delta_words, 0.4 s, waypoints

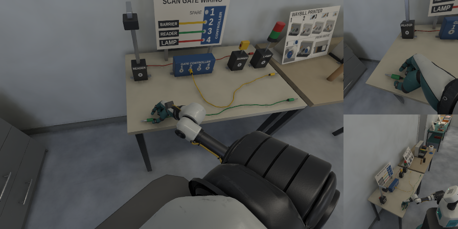R -65 582 405, -68 72 -13, -18 0 98, 20, tips 15 22 124, 15 71 125, 6 44 74, -10 40 66, -21 39 60. Base. Head -40 52. Camera 612, 3 81 59, 100 -3 0

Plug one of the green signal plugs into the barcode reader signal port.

R left 11 down 17 near 2 tipaway 0t500500500i500500500m500500500r500501499l500500499 B500500500 E500500
